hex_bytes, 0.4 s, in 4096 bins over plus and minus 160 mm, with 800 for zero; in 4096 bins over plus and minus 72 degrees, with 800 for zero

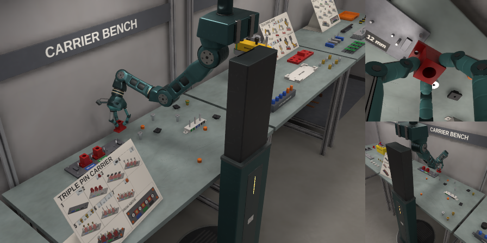R -337 1061 1739, 1 100 1, 54 -1 84, 32, tips 0 -19 151, 26 15 152, -21 12 152. Base. Camera 1174, -1 52 85, 100 1 0

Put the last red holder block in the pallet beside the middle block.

77C3E986380B8078AAE27800800800800800800800800800800800800
